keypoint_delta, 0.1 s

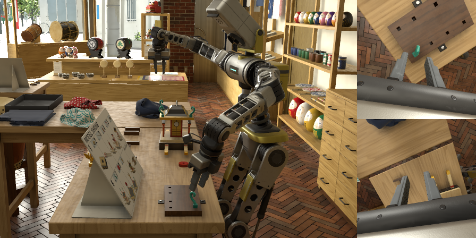R -94 313 2274, 4 97 26, 99 0 -14, 30. L 70 539 1274, -25 94 23, 68 0 73, 35. Base. Camera 640, 0 24 97, 100 -2 0

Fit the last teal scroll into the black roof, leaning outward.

R500500500 L495516505500499500500499500 B500500500
